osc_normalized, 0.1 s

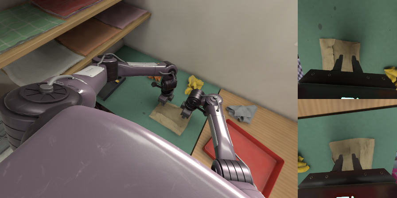R 486 24 79, -1 0 -100, -100 0 1, 28. L 487 176 80, 0 0 -100, 100 0 0, 28. Base. Head 35 59. Camera 112 40 784, 41 29 -86, 57 -82 0

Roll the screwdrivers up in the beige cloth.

[-0.001, 0.000, -0.060, 0.000, 0.000, 0.000, 0.50, 0.000, 0.000, -0.060, 0.000, 0.000, 0.000, 0.50, 0.000, 0.000, 0.000, 0.000, 0.000]
